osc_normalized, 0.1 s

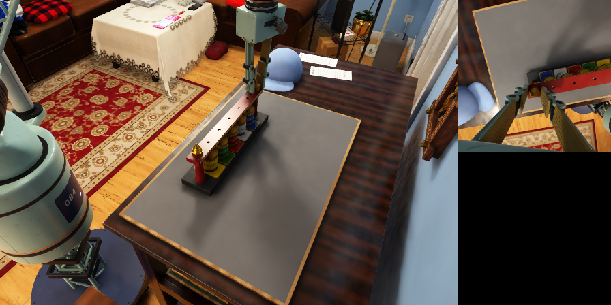R 713 301 165, 0 0 -100, -75 -66 0, 36. Camera 622 -562 707, 0 70 -71, 100 0 0

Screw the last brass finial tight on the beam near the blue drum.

[-0.003, 0.001, -0.004, 0.000, 0.000, 0.237, 0.59]
